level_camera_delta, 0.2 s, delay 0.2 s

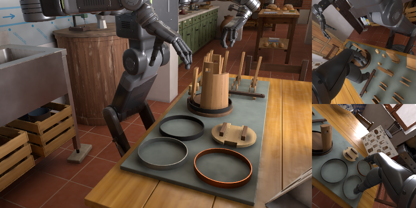R 38 222 810, 0 100 0, 98 0 -21, 96, tips 15 -12 123, 21 106 124, 4 106 125, -13 107 122, -28 104 102. L 353 267 1299, -4 100 -2, 83 4 56, 30, tips 15 -24 124, 24 -69 125, 6 -69 125, -10 -40 66, -22 -39 60. Base. Camera 1315, -1 41 91, 100 2 0

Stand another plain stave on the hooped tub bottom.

R500500500 L514506560500537501501t500500500i500500500m500500500r500500500l500500500 B500500500
